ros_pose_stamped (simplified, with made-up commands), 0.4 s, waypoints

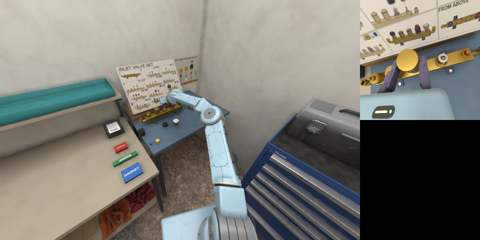R 892 76 983, 81 23 -53, 28 -96 0, 40. Head -13 38. Camera 24 166 1460, 76 -18 -62, -23 -97 0
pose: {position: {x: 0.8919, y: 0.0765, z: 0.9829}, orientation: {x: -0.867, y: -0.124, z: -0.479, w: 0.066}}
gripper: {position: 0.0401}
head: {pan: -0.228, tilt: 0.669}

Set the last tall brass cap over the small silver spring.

pose: {position: {x: 0.8934, y: 0.0788, z: 0.9673}, orientation: {x: -0.865, y: -0.127, z: -0.481, w: 0.067}}
gripper: {position: 0.0307}
head: {pan: -0.228, tilt: 0.666}
